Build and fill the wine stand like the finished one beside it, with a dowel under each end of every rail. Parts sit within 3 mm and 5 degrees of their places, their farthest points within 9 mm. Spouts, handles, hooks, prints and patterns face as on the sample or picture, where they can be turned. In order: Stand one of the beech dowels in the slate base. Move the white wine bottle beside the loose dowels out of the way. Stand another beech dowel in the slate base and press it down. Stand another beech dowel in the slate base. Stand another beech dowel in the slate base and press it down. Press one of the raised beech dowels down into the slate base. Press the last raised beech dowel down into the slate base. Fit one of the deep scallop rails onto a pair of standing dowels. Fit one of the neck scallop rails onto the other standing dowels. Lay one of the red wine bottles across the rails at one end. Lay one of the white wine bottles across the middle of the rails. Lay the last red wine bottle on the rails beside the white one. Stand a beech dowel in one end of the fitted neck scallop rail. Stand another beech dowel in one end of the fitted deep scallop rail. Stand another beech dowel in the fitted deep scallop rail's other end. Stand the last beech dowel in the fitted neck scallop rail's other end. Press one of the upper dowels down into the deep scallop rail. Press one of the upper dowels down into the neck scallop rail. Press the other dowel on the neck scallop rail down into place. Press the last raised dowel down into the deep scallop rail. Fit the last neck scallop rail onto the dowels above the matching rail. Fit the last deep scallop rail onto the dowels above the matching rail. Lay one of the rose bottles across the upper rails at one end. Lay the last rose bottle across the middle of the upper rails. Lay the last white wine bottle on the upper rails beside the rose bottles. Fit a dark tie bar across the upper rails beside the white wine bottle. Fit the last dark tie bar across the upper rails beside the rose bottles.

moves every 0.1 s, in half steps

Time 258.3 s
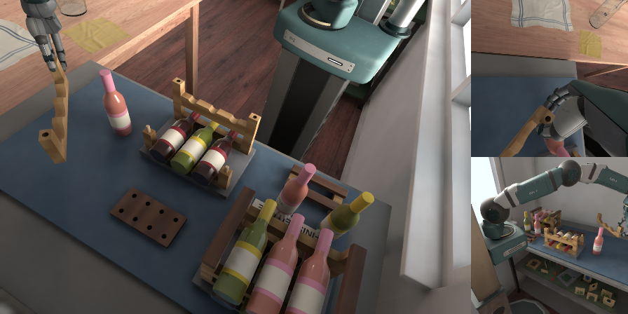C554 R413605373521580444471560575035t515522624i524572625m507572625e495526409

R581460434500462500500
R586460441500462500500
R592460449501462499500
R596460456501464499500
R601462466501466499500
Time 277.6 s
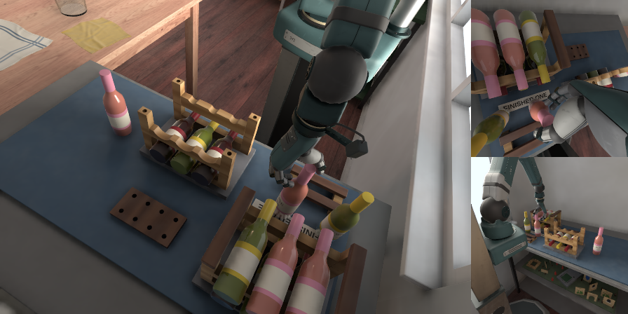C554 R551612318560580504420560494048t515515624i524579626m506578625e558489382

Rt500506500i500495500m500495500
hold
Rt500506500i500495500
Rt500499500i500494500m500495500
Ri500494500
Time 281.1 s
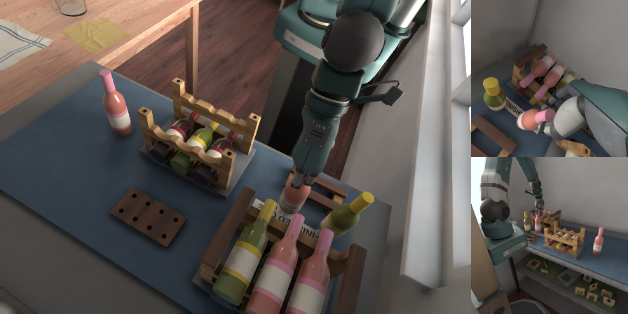C554 R550603315517596521463526411018t514527623i524560625m507561624e562483392

R534516493488452519500
R524516495491466513500
R516518498493478510500
R508518500496488504500
R504518501
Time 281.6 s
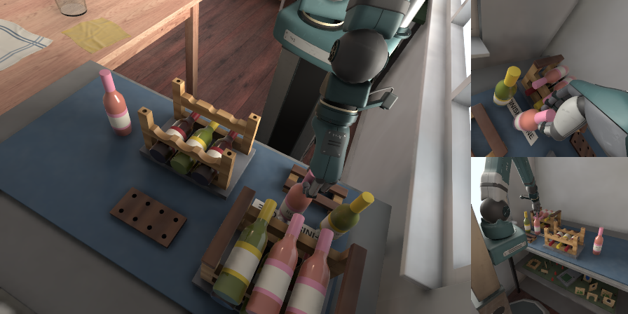C554 R553609314503599517482517403017t513527623i524559625m507560624e563484389

hold
R500502500
Rt503515496
hold
R500498500500500500500t503512497i498492497m499495498
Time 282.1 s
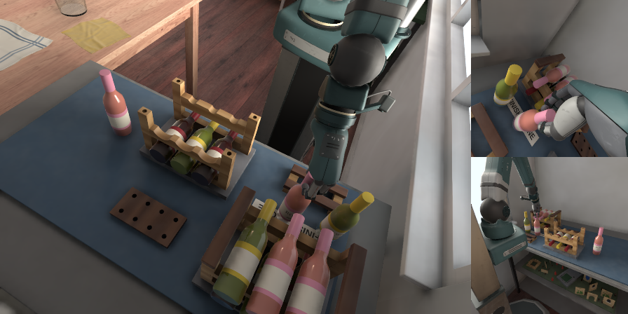C554 R553610314503599517482517403017t514527623i524559625m507560624e563484388

Rt501504499i499497499m500498499
Rt500499500i500501500m500501500
R500498500t499497500i500503500m501504500
Rt499495500i500505500m500506500
Rt500483500i500519499m500520500
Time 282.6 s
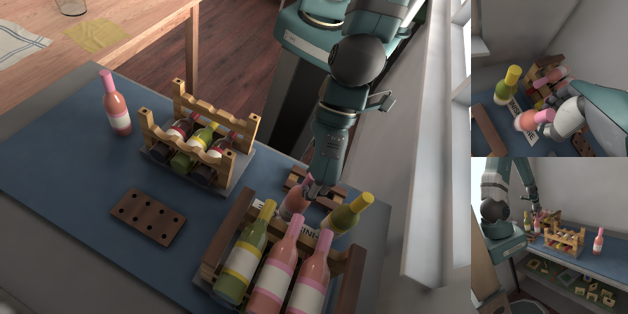C554 R553610314503599517482517403027t513523623i524564626m507565624e563484388

Rt501478501i499532498m500526501
Rt501484501m500521501
Ri499512500
Rt501498500i500500501
hold
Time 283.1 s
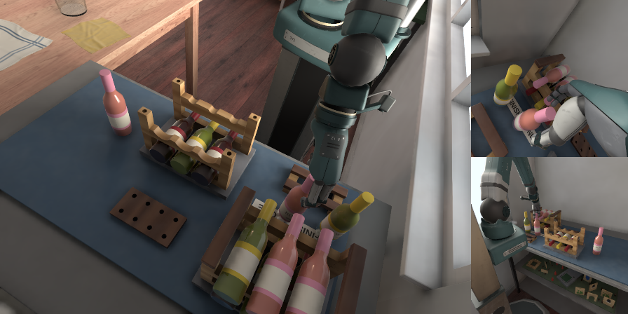C554 R553610314503599517482517403071t515504624i524591625m507589625e563484388

Ri500498500
Ri500499500
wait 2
R501500501497494503500
R501502501493486507500
R503502503491478513500
R506502503486470517500
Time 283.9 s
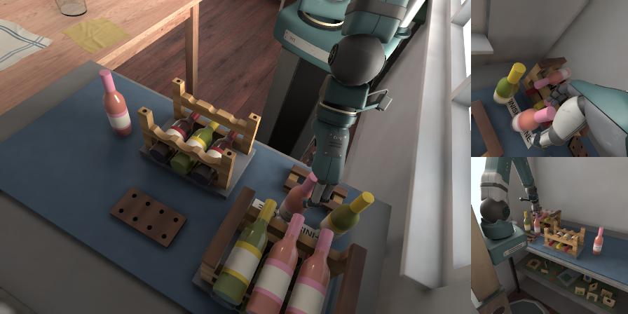C554 R553610314497599513490513401070t515504624i524590625m507589625e564484389

R507504504482462525500
R507506504480458530500
R507506504478456535500
R509506505479454537500
R509508505479456540500
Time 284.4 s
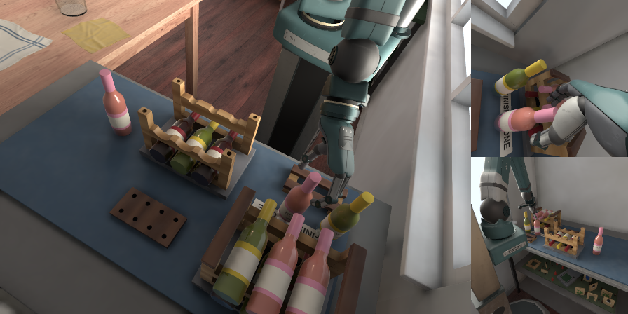C554 R554611314469595490525498403070t515504624i524590625m507589625e565484389

R507508507479458540500
R507510507477460542500
R507514507476462543500
R507528504476466543500
R504544504477470542500
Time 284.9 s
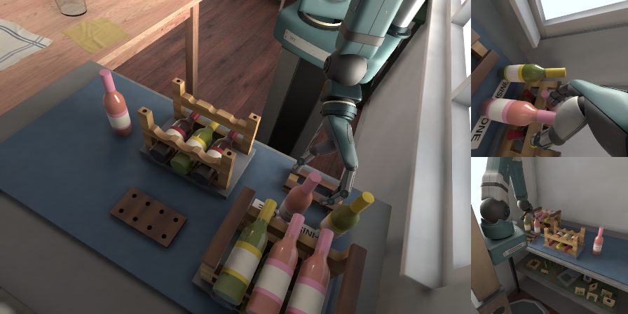C554 R555614314446573457558496419070t515504624i524590625m507589625e566489381

R503564503480476536500
R503574503482484527500
R503576503488490519500
R500570503491494513500
R500552503492496509500
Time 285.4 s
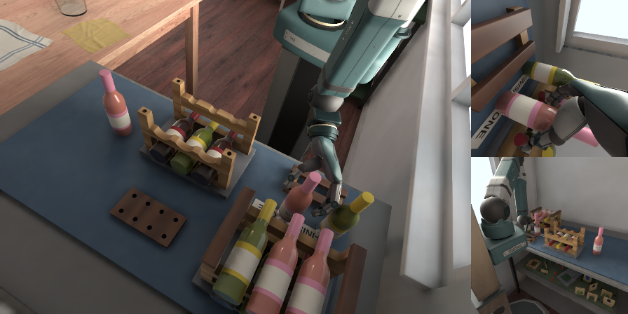C554 R555630314439553441569500428070t515504624i524590625m507589625e566511360

R500536503
R500518500
R500506500500500500500
hold
hold
Rt500505500i500495500m500495500
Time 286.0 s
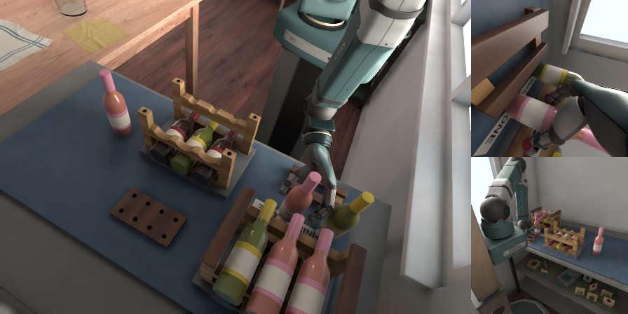C554 R555635314438550439570500429070t515504624i524589625m507589625e565517356

hold
Rt500505500i500495500m500495500
Rt500505500i500495500m500495500
Rt500504500i500495500m500495500
Rt500504500i500495500m500495500
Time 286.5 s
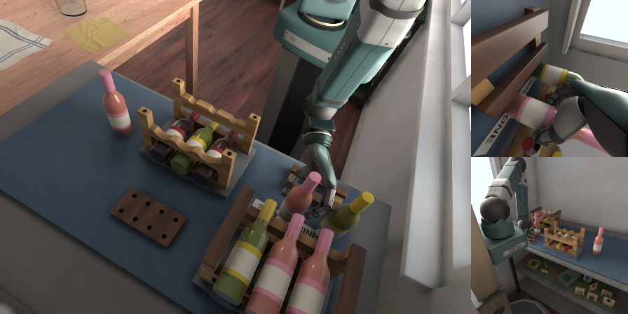C554 R555635314438550439570500429054t515511624i524581625m507580625e565517356

Rt500504500i500495500m500495500
Rt500504500i500495500m500495500
Rt500499500i500495500m500495500
Ri500495500m499500500
Rt500511499m500496499
Rt501523497i499493499m500492498
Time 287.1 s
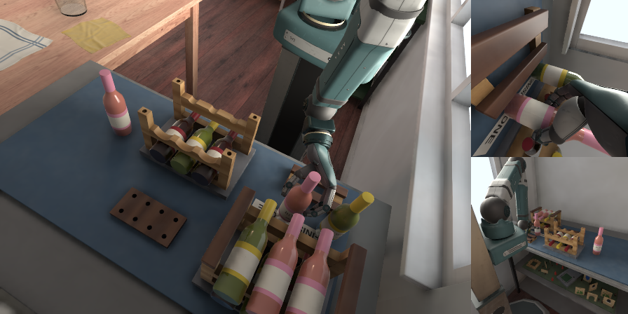C554 R555635314438550439570500429049t515512624i524575626m506576625e565517356

Rt502532493i499489497m500487496
Ri499488497
Rt502530493i499485497m499484496
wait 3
R500486500
R500470500500502497500
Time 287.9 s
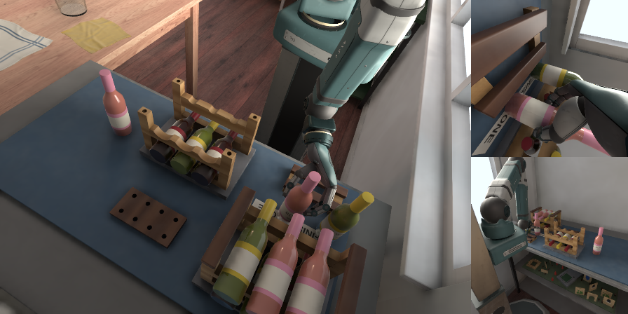C554 R555634314438550440570500429045t516515625i524575625m506575626e565516356

R498454496501508484500
R498442496505516472500
R497430492509522459500
R497422492508528450500
R494420492510534446500
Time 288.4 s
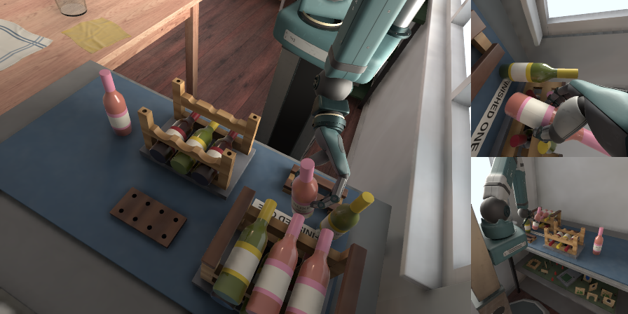C554 R555619313449572453554484417045t516515625i524575625m506575626e565498371

R489424495510536446500
R483432498508538447500
R476444502508540450500
R469456507507544452500
R462466511506546453500
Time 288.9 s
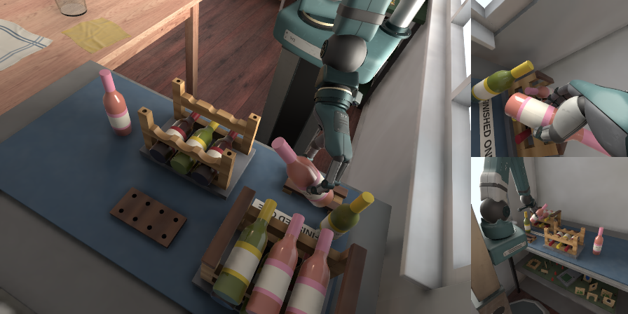C554 R551605314474593474511476404045t516515625i524575625m506575626e564483391

R455478518504548455500
R450488521504548457500
R446494526503550459500
R444496527502552460500
R446496529500552462500
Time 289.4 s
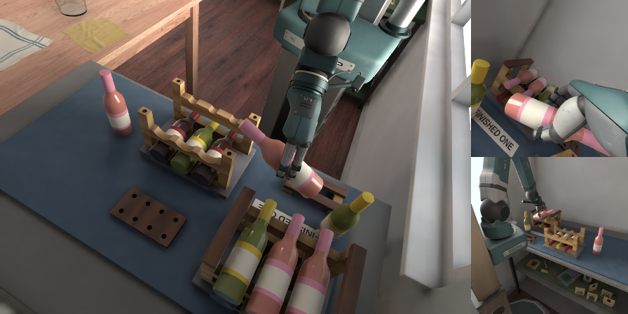C554 R540604320501598482460484410045t516515625i524575625m506575626e561480398

R446498529500552462500
R447498530499554463500
R447498533499554463500
R449498534497554465500
R450498533497554465500
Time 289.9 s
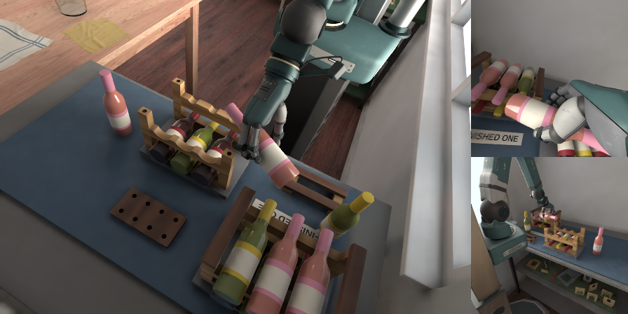C554 R528604327524594474421503439045t515515625i524575625m506575626e557479401

R452498534496556466500
R453498535496556466500
R454500537495556468500
R454500537496556469500
R456500538496558469500
